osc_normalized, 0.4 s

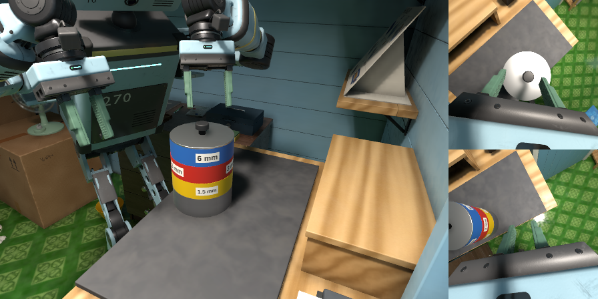R 550 -260 236, 41 6 -91, 17 -99 1, 32. L 563 -27 253, 38 -22 -90, -51 -86 0, 70. Camera 1018 -389 437, -67 59 -45, 66 75 3

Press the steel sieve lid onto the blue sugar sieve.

[0.000, 0.000, 0.000, 0.000, 0.000, 0.000, 0.42, 0.058, 0.446, 0.035, 0.000, 0.000, 0.000, -0.27]
